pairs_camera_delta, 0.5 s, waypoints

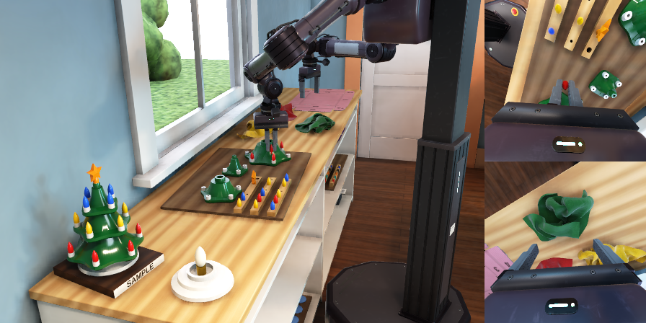R 306 -312 2106, 4 93 35, -64 30 -71, 110. L 99 -48 1582, 4 93 35, -100 5 -3, 12. Base. Camera 626, -4 -94 -35

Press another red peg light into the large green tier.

R: position x=+0 y=+0 z=+1 rotation rx=-0.1 ry=+0.0 rz=+0.0 | L: position x=-20 y=-68 z=+173 rotation rx=-0.1 ry=+0.0 rz=-0.1 grip=-12 | base forward=+0 left=+0 turn_left=+0.0
